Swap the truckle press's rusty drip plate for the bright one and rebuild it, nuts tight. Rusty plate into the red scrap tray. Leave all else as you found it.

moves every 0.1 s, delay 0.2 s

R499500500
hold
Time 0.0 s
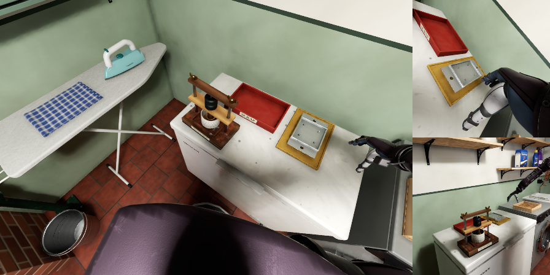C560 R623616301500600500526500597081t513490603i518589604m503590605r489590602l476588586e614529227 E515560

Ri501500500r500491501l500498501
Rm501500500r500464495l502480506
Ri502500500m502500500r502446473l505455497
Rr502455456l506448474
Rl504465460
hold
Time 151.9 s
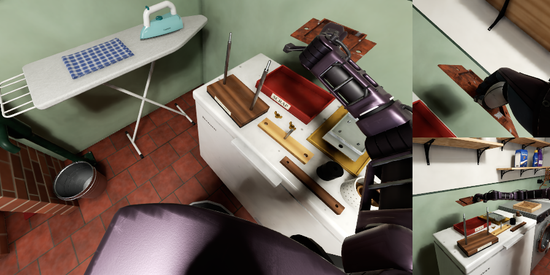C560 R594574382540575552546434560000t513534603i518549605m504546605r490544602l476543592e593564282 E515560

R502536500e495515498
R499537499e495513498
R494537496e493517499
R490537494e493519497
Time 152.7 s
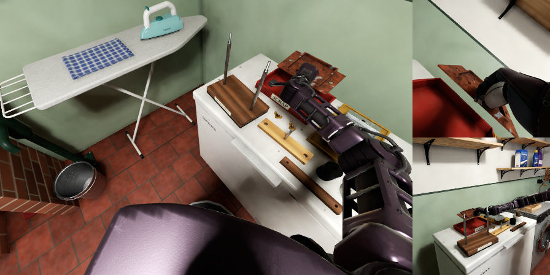C560 R594605381540575552546434560000t513534603i518549605m504546605r490544602l476543592e588578280 E515560

R500514500492500510500
R500511500493500510500
R499504500496500506500
hold
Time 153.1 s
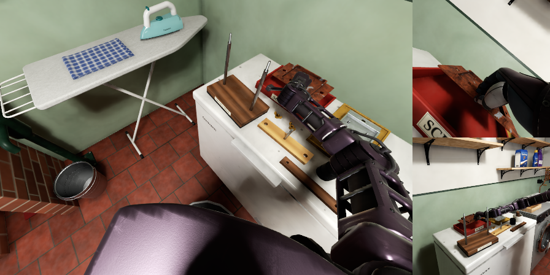C560 R593615381531584545553445565000t513534603i518549605m504546605r490544602l476543592e586581280 E515560

R498497499500500499500
hold
hold
hold
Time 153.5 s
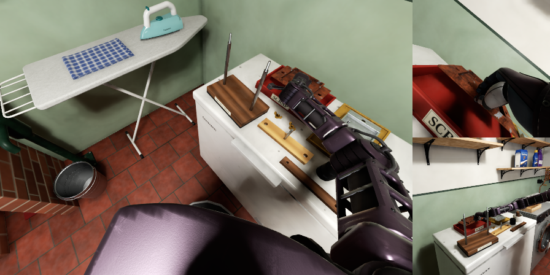C560 R592616381528586542555450567000t513534603i518549605m504546605r490544602l476543592e586580281 E515560

R499504500497500504500
R499511501494501509500t500533479i498473483
R499516501492501511500
R500517500493501510500
R500516499493500508500
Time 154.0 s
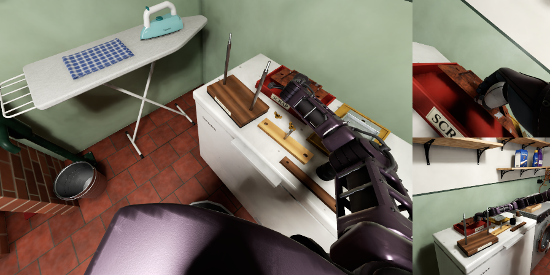C560 R592619381523590538558456568000t513534603i518549605m504546605r490544602l476543592e585580282 E515560

R500514499494500507500
R499511499495500506500
R498509499497500505500
R499507499497500504500
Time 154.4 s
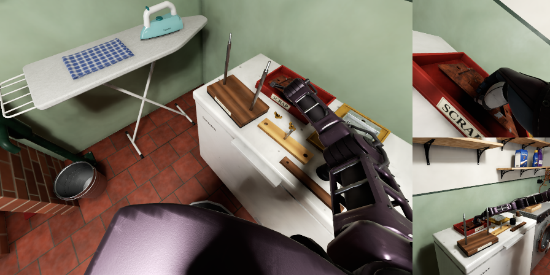C560 R593626381511595529563471572000t513534603i518548605m504545605r490544602l476543592e582580284 E515560

R499507499496500505500t500527486i499480490m500491495r501495498
R499504499t499510496i499493497m500497498r500499499
Rt500499500i500502501m500501501r500502500l500501500
R499499499t500498500i501504501m500504501r500504500l500504500
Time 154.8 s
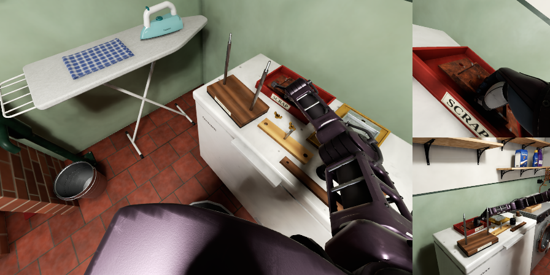C560 R592630381504597523565480573000t513533604i517547604m504545604r490543601l476543592e580580286 E515560

Rt500497499i501506500m500506500r500505500l500505500
Rt500493500i501509500m500509500r500509501l500510500
Rt500493500i500505500m500507500r499508501l500507500
Rt500495501r499506501l500507500
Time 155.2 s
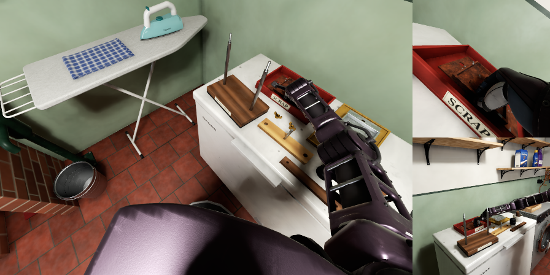C560 R592631381503597522565481573006t513530604i518550605m504548605r490546601l476546592e579580287 E515560

Rl500505500
hold
Rr500501500
hold
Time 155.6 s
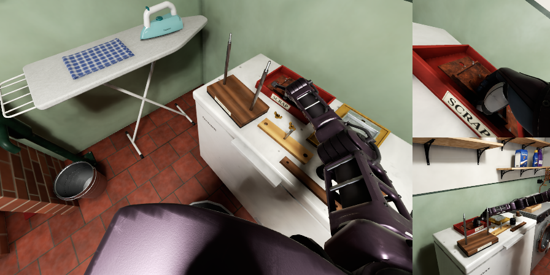C560 R592631381503597522565481573019t513524604i518555605m504555605r489554602l476555592e579580287 E515560

hold
R499490499
R499481499
R499474500e510487499
R498472499500499500500t500502500i500501500l501499500
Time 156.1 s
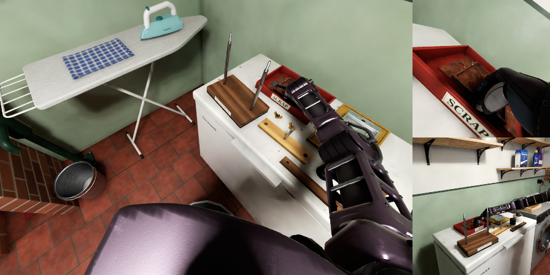C560 R592628381503597522565481573019t513524605i518555605m504555605r489555602l476557592e580579286 E515560

R499470496501495499500t500501500i500499500m500499500
R500469492502491499500
R504472485504487499500
R507478480504485499500
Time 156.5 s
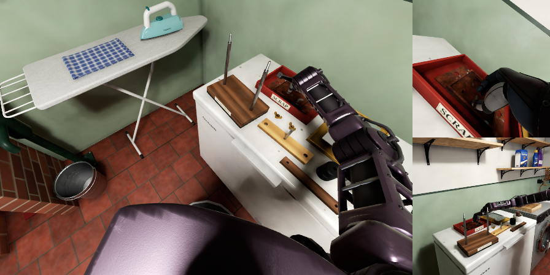C560 R592618380503597523562480576018t513525605i518555605m504555605r489555602l477556592e585575285 E515560

R509486478504486499500
R508492482503489499500
R504497489502493499500
hold
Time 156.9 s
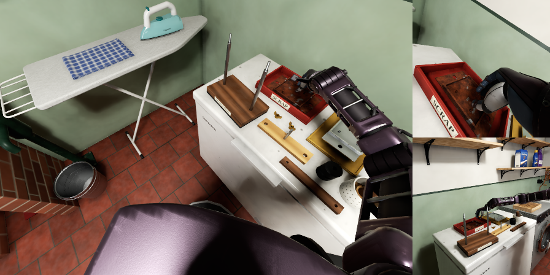C560 R595610373499596529547475585017t513525605i518554605m504554605r489555602l477556592e596573275 E515560

hold
hold
hold
B500497500
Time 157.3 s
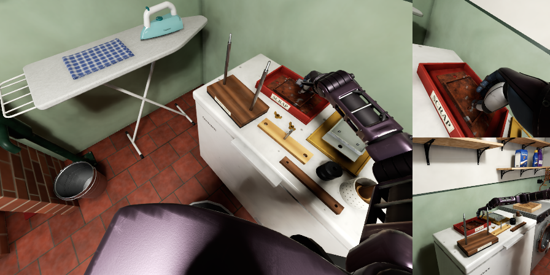C560 R596609372499595530543474586017t513525605i518554605m504554605r489555602l477556592e599572271 E515560

B499488500
B497475500
B496463500
R504500497500500501500 B495453499
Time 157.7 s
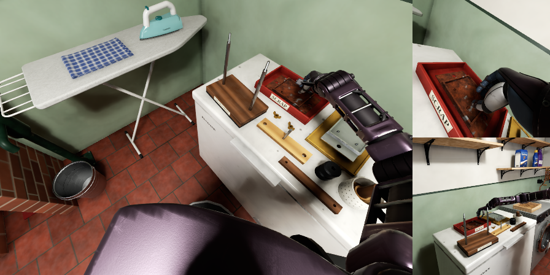C560 R597609371499595530543474586017t513525605i518554605m504554605r489555602l477556592e600572271 E515560

B495446499
B494443499
R498499500 B494444500
B495449500
